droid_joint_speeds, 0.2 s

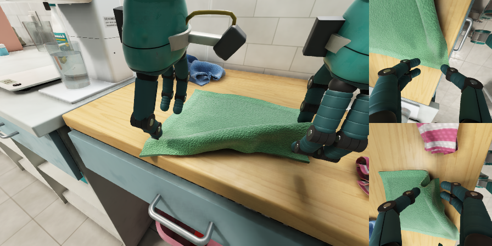R joints 95 43 -85 111 80 -78 -91, 416 -45 927, 18 0 -98, -98 -3 -18, 41, tips 0 -30 145, 12 28 147, -12 28 147. L joints 103 57 -98 130 -100 75 -78, 359 151 931, 17 13 -98, -98 -11 -19, 40, tips 0 29 146, 12 -28 146, -12 -28 147. Torso joints 486. Base. Head 25 35. Camera 188 37 1060, 74 35 -57, 42 -91 0

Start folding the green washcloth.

[0.09, 0.04, 0.11, -0.10, 0.26, -0.09, -0.12, 0.68, 0.000, 0.000, 0.000, 0.000, 0.000, 0.000, 0.000, 0.000, 0.000, 0.06, 0.09, 0.12, -0.28, 0.33, -0.02, -0.51, 0.68, 0.000, 0.000, 0.000, 0.000, 0.000, 0.000, 0.000, 0.000, 0.000, 0.000, 0.000, 0.000, 0.00, 0.00, 0.00]
